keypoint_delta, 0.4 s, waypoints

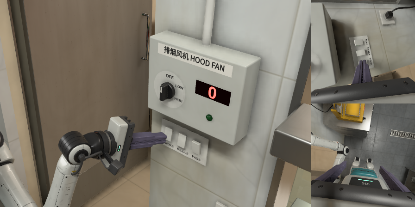R -405 495 530, 0 100 0, -64 0 -77, 128. L 32 573 828, 78 26 56, -21 97 -15, 1. Camera 1833, 2 49 87, 100 -3 0

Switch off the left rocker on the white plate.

R500500500 L464511450482578487516423511
